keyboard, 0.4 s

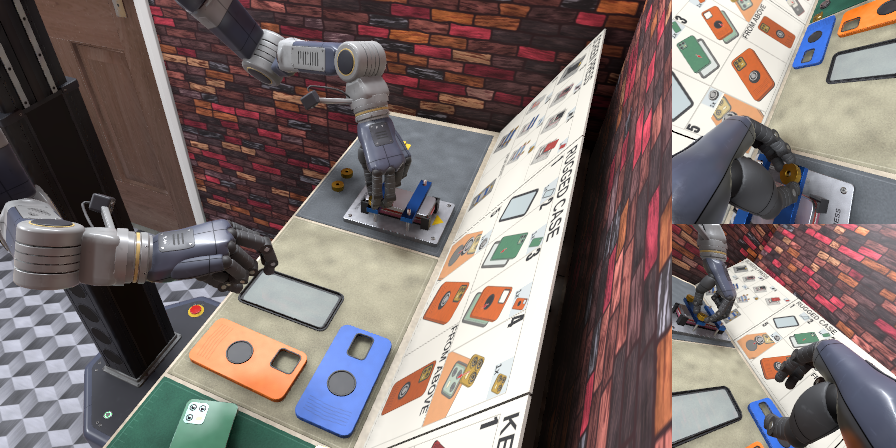R -132 493 468, 51 85 15, 81 -53 24, 37, tips 15 20 125, 24 73 125, 6 73 125, -10 40 66, -21 39 59. L 54 567 724, 1 100 1, -33 0 94, 18, tips 15 -30 124, 24 -63 125, 7 -62 124, -10 -42 56, -22 -42 51. Base. Camera 635, -2 66 75, 100 3 0

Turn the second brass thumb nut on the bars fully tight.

R> x1 L> e42 x15
